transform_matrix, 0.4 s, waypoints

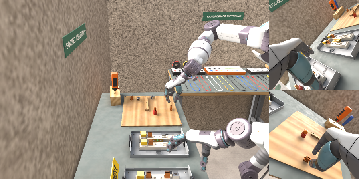R 576 -246 928, 0 -1 -100, 100 0 0, 8, tips 21 38 154, 23 78 155, 9 54 93. L 557 345 971, 31 -4 -95, -84 45 -30, 119, tips 21 14 152, 30 -130 154, 6 -130 154. Base. Camera 698 1068 1592, 9 -91 -41, -100 -9 -1
right matrix: 0.001 1.000 0.003 0.576 1.000 -0.001 -0.007 -0.246 -0.007 0.003 -1.000 0.928; gripper: 0.008; thumb: 0.021 0.038 0.154; index: 0.023 0.078 0.155; middle: 0.009 0.054 0.093
left matrix: -0.437 -0.843 0.315 0.557 -0.893 0.449 -0.036 0.345 -0.111 -0.297 -0.948 0.971; gripper: 0.119; thumb: 0.021 0.014 0.152; index: 0.030 -0.130 0.154; middle: 0.006 -0.130 0.154
base: 0.000 0.000 0.000

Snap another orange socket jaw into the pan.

right matrix: 0.018 1.000 -0.005 0.581 1.000 -0.018 -0.006 -0.241 -0.006 -0.005 -1.000 0.887
left matrix: -0.437 -0.843 0.315 0.557 -0.893 0.449 -0.036 0.345 -0.111 -0.297 -0.949 0.971
